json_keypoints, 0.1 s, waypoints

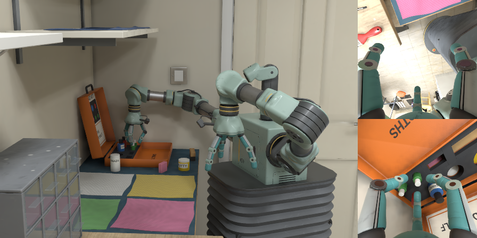R 378 -678 69, 5 0 -100, 100 0 5, 45, tips 0 -31 147, 26 15 147, -26 15 147. L 301 231 224, 0 0 -100, -17 -99 0, 142, tips 0 82 147, 71 -41 147, -71 -41 147. Base. Camera 889 1431 643, -33 -92 -21, -94 33 0
{"right": {"points": [372.0, -678.8, 188.7, 345.7, -678.5, 67.3, 410.3, -678.3, 70.5], "thumb": [0.0, -31.3, 146.9], "index": [25.8, 15.0, 147.1], "middle": [-26.0, 14.9, 147.2]}, "left": {"points": [300.8, 230.6, 344.2, 287.6, 151.2, 223.8, 314.9, 311.0, 224.6], "thumb": [0.0, 82.0, 146.6], "index": [71.1, -41.1, 146.5], "middle": [-71.1, -41.0, 146.5]}, "base": [0.0, 0.0, 0.000]}

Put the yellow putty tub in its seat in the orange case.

{"right": {"points": [368.5, -672.6, 223.8, 332.4, -671.9, 101.8, 416.9, -671.4, 106.1], "thumb": [0.0, -40.7, 146.7], "index": [35.1, 20.0, 147.0], "middle": [-35.1, 19.9, 147.1]}, "left": {"points": [301.0, 232.4, 344.0, 288.1, 152.2, 224.1, 314.5, 312.2, 223.9]}, "base": [-0.4, 0.2, 0.000]}
